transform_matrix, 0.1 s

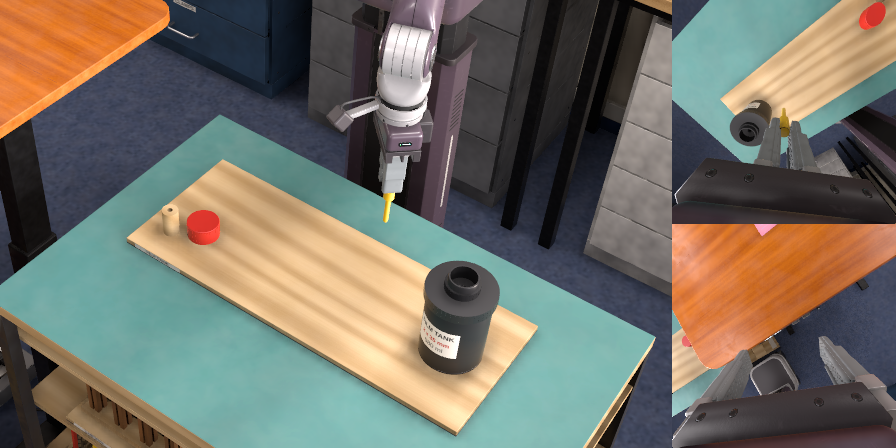R 239 -463 1184, 38 -6 -92, -37 -92 -9, 94. L 491 336 1136, 0 -1 -100, -72 -69 1, 14. Base. Camera 1538 908 2212, -60 -38 -70, -57 82 5
right matrix: 0.846 -0.371 0.382 0.239 -0.379 -0.924 -0.059 -0.463 0.374 -0.094 -0.922 1.184; gripper: 0.094
left matrix: 0.693 -0.721 0.000 0.491 -0.721 -0.693 -0.014 0.336 0.010 0.009 -1.000 1.136; gripper: 0.014
base: 0.000 0.000 0.000

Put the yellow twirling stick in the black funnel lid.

right matrix: 0.846 -0.372 0.382 0.239 -0.378 -0.924 -0.060 -0.462 0.375 -0.093 -0.922 1.184
left matrix: 0.885 -0.465 0.003 0.486 -0.465 -0.885 -0.001 0.385 0.003 -0.001 -1.000 1.134; gripper: 0.000
